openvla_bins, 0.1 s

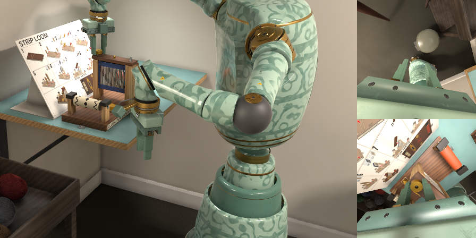R -303 -257 1846, -7 91 40, 81 -18 55, 29. L -93 85 1319, -8 91 41, -40 -40 82, 43. Base. Camera 741, 7 -91 -40

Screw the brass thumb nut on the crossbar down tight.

128 128 128 125 164 144 54 128 128 128 128 128 128 99 128 128 128
